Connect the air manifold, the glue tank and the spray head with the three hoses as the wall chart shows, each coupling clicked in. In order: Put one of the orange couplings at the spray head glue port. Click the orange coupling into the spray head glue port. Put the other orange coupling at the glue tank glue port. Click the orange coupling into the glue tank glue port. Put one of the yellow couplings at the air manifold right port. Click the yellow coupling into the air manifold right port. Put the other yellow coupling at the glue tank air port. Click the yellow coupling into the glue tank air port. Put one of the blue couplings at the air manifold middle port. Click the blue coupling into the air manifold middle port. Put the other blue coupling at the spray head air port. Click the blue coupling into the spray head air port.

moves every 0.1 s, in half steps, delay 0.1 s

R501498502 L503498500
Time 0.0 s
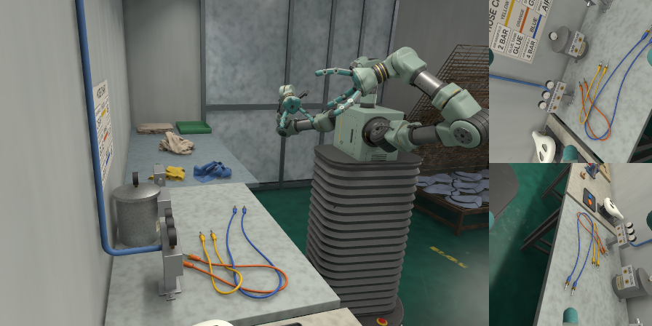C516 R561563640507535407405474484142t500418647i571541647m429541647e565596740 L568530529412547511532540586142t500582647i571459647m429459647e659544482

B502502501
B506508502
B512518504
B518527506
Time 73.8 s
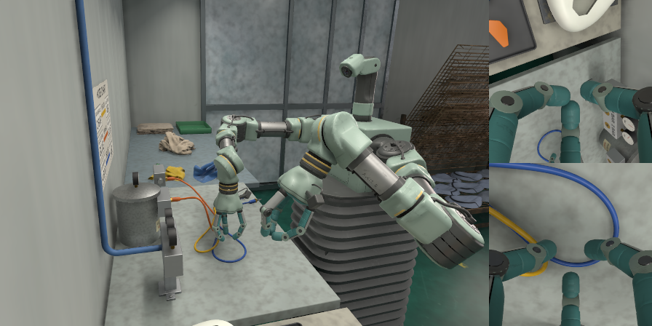C516 R488640498500600500527500404031t500477647i520512647m480512647e491566567 L514588408451587490430454445011t500519644i509495643m491495643e594579392

R500498503 Lt500502503
Li510494505m490494505
hold
hold
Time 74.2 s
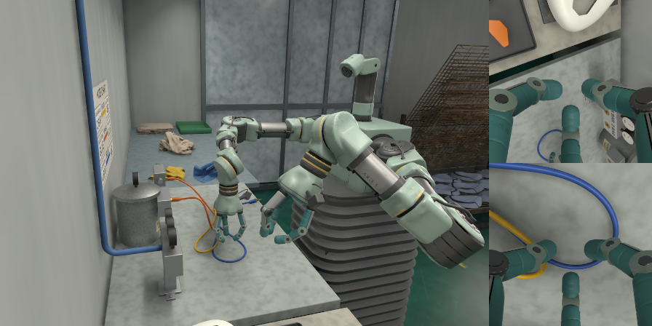C516 R488640498500600500527500404031t500477647i520512647m480512647e491566567 L514588408451587490430454445025t500521647i517490646m483490646e594579392

R500496503
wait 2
R500520503
R503542503
R504564505
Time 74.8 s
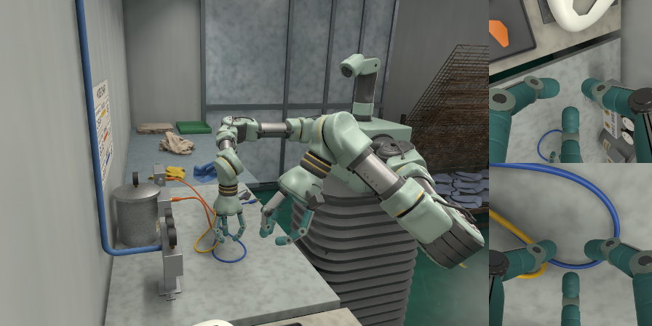C516 R488643498500600500527500404031t500477647i520512647m480512647e491568567 L514588408451587490430454445025t500521647i518490647m482490647e594579392

R507562505
R519546507
R535522510
R554506514
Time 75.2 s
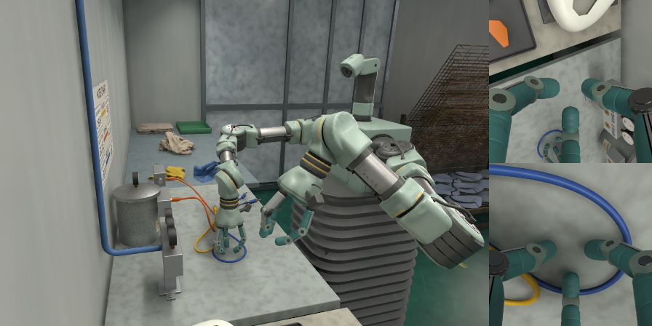C516 R490652498500600500527500404031t500477647i520512647m480512647e491574566 L514588408451587490430454445025t500521647i518490647m482490647e594579392

R565498518 L501498507e502496499
R578498523 L491502523e490492501
R587498525 L478510542e474496504
R593498526m500499500 L462518569498500501500e448500510
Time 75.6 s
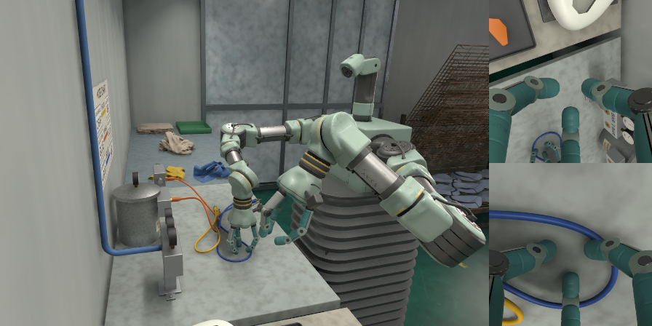C516 R503652501500600500527500404031t500477647i520511646m480512647e491573568 L512589411451587490430454445025t500521647i518490647m482490647e593578392

R587492525 L450526590497500500500e429498516
R565462524500502500500 L444530603e416496522
R535426525500506500500 L442530610497500500500e408486528
R503396537500514503500 L440532612e404486535
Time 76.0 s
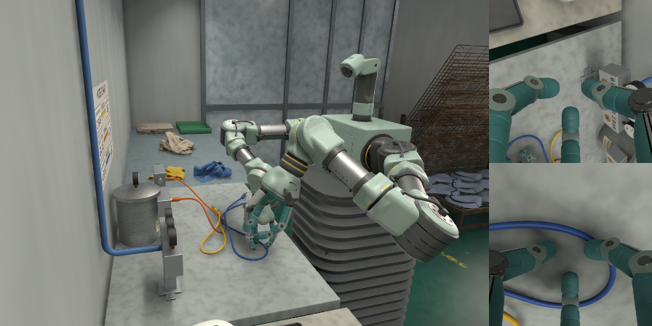C516 R515647505499600500526500404031t500476647i520511646m479511647e491567568 L503595427451587489430454446025t500521647i518490647m482490647e580577396

R483390554500522506500 L441530613499500498500e405472539
R467404578496530511500 L440532612500500497500e401476545
R457420594497536515500 L440530612500500494500e399470554
R452440607496540520500 L440536612503500492500
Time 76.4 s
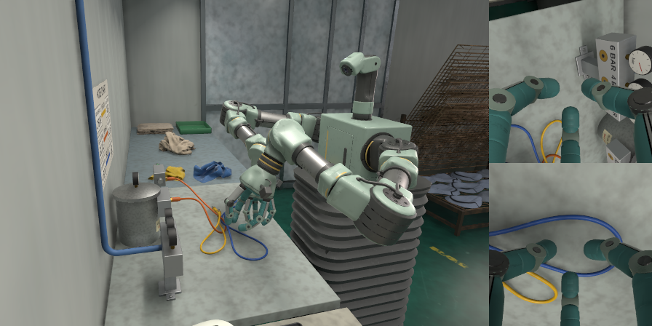C516 R510630517494600499510499401031t500476647i520511646m479511647e491550581 L492601446453587488429455446025t500521647i518490647m482490647e563572403

R449440609496542520500 L437530611507502489500e401480569
R449442609493542519500 L437530609510502487500
R450444608493542519500 L439532607510502484500
R450442608491542521500e537468624 L439530610510502484500
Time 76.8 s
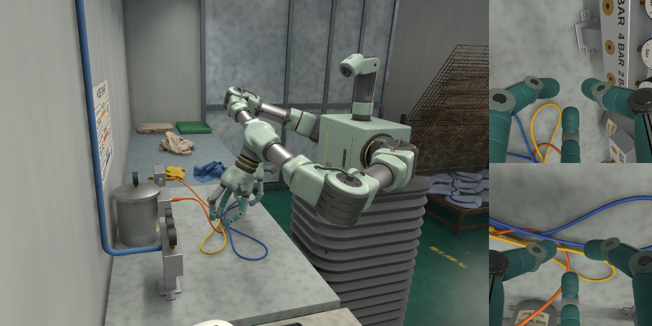C516 R501620536481598498485495401031t500476647i520511646m479511647e495540601 L481607466460591493425463445025t500521647i518490647m482490647e546570416

R450442608491542521500 L439534610510502481500
R450442608488542520500 L439540607510502481500
R450442608487542519500 L442546602509502477500
R452444607486540520500 L447560595506502474500
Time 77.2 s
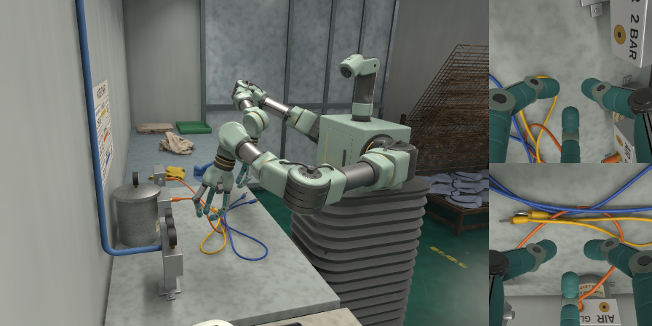C516 R491610555469595498462485409031t500476647i520511646m479511647e504536624 L470614485472596498421476444025t500521647i518490647m482490647e532572434

R452444604484540519500 L451572587505502469500
R454446600484536519500 L457582573502500469500
R456450590486534517500 L464580560501500470500
R466458571489526515500 L475568542500500476500
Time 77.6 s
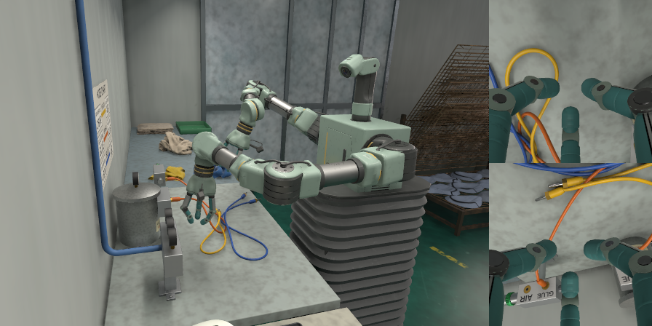C516 R482601573458591497445472422031t500476647i520511646m479511647e517538644 L462628499491600500418493444025t500521647i518490647m482490647e522576455

R478470551491520511500 L485550526500500482500
R489482528 L493526511
R498490510
R502494499501502502500
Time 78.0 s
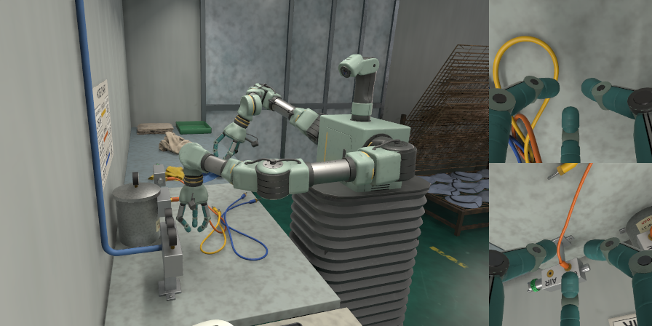C516 R479597581454589497439466428031t500476647i520511646m479511647e522541650 L460635503500600500417500444025t500521647i518490647m482490647e520578464

L503498497
L503498497500500500500
hold
R503498500
